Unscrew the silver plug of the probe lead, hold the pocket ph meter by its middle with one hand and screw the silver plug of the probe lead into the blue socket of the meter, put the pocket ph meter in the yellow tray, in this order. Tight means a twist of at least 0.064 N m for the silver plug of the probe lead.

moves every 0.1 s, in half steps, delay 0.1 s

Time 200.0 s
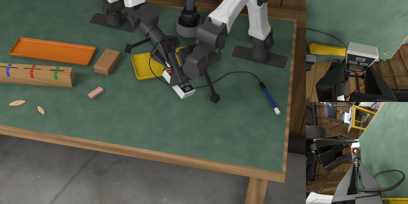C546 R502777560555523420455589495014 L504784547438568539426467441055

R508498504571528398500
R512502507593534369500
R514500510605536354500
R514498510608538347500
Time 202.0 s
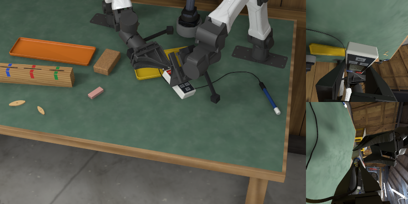C546 R503778559554522419513403482014 L504784547438569539426467441055

R506500506550520416500
R504508507532512450512
R504510507
hold
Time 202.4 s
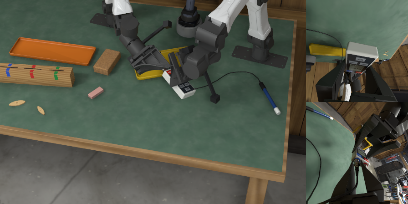C546 R503778559555522419475412460026 L504784547438569538426467441055

hold
R504514507501500502500
R503506508481490529500
R501500509457478565508
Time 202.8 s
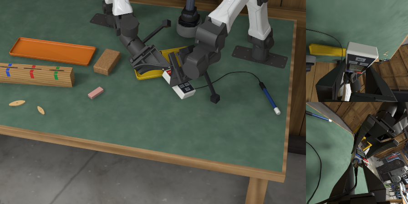C546 R503778559555521419472413459026 L504784547438569538426467441055

R495502511431468603500
R489500509414462631500
R485486503400458646500
R481484500396458655500
